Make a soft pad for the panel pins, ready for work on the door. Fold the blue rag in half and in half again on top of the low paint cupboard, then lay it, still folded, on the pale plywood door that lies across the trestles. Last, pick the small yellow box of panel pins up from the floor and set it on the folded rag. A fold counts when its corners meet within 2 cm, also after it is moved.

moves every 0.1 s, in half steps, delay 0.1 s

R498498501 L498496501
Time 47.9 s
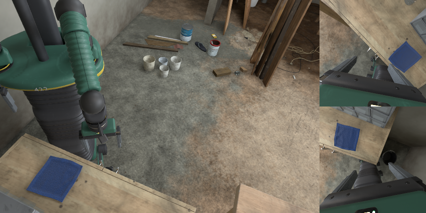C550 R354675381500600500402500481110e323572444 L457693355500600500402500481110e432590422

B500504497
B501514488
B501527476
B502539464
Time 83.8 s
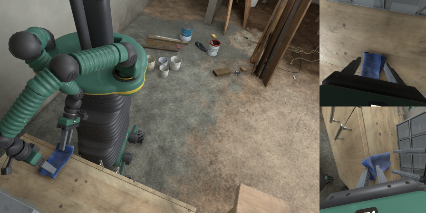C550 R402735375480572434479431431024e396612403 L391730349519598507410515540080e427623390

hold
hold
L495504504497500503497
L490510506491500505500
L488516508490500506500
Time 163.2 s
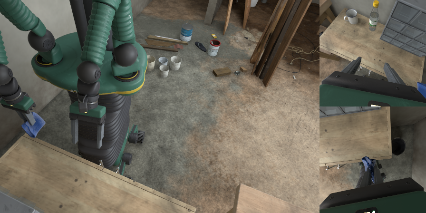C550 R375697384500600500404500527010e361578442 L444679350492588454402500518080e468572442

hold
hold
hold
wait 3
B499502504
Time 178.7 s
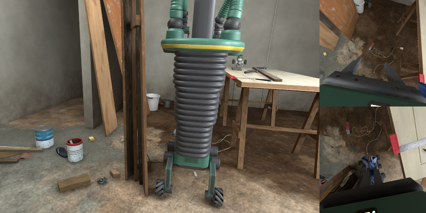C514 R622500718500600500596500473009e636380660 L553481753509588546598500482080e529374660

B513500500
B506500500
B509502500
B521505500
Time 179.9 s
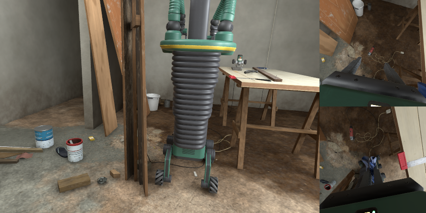C514 R621500751500600500596500473009e636380692 L552482785509588546598499482080e529374692

B533502500
B544502500
B552503500
B558504500
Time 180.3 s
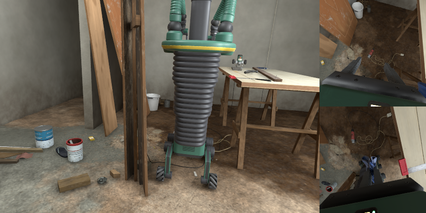C514 R624499762500600501596501473009e638380706 L555481796509588547598500482080e531374705

B562504500
B563503500
B561503499
B556503499
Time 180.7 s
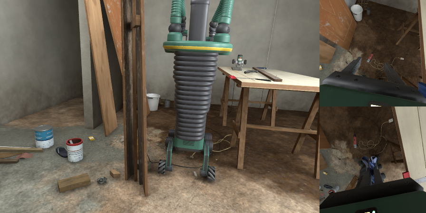C514 R627499793500600500596500473009e641380732 L558481827509588546598500482080e534374732

B549503500
B539502500
B528501500
B517501500
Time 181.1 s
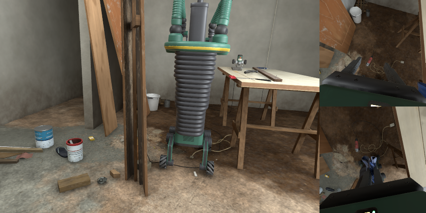C514 R630500813500600499596500473009e644380753 L561482848509589546598500481080e537374753

hold
hold
hold
hold
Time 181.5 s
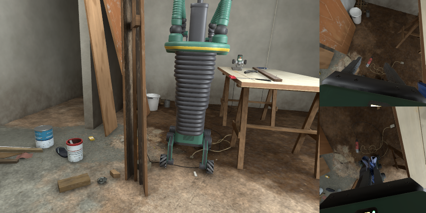C514 R630499815500600500596500473009e645380758 L561481850509588546598500481080e538374758

hold
hold
hold
hold
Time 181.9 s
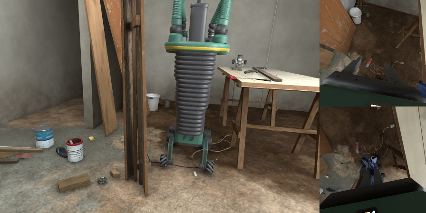C514 R631500816500600500596500473009e645380758 L561481850509588546598500481080e538374758

R510500492503502501500
R525506487505508504500
R547514477508516510500
R564520467511522512500
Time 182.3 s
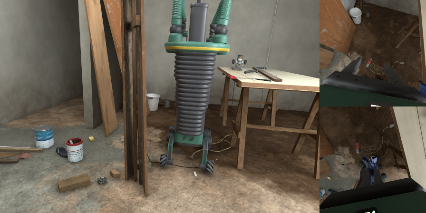C514 R634501814497600502595503469009e645379756 L561481850509588546598500481080e538374758

R577524462514528513500
R583524459514530513500
R583526459512532514500
R584526461512532514500
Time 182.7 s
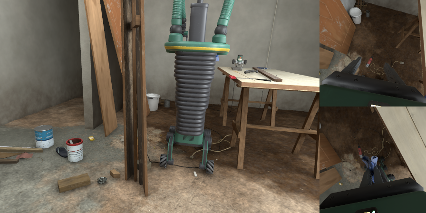C514 R650506806489599513586516452009e649378749 L561481850509588546598500481080e538374758

R585526460514532513500
R585524460515532515500
R584524458515532515500e584530440
R585524460514532513500e582538432
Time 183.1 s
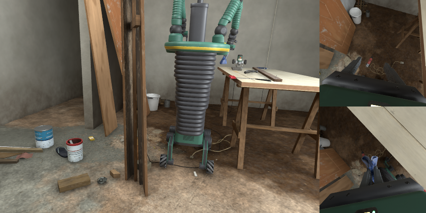C514 R668512798483595526571530436009e663381742 L562481850509588546598500481080e538374758

R585526460514532513500
R585526460512532514500
R584524461512532514500
R583524459512532514500
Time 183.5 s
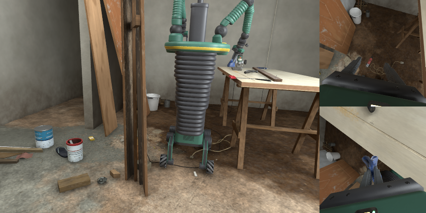C514 R687519790480590539551543426009e679390726 L562481850509588546598500481080e538374758

R580522463514530513500
R572520465513528511500
R554514473509524509500
R534508483506516506500
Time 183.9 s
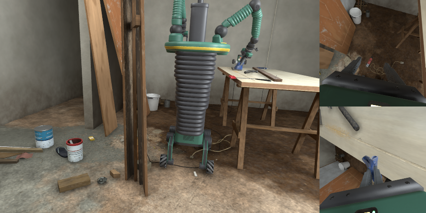C514 R703524783482584551531554422009e688402712 L562481850509588546598500481080e537374758

R514500492
R501498497500504500500
R497496499
hold
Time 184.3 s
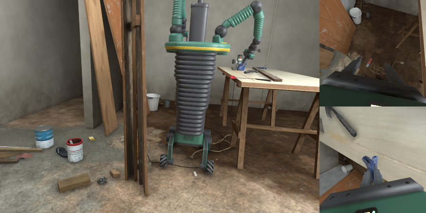C514 R707525781483583553526556421009e689405709 L562481850509588546598500481080e537374758

hold
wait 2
R497496499501502502500
hold
hold
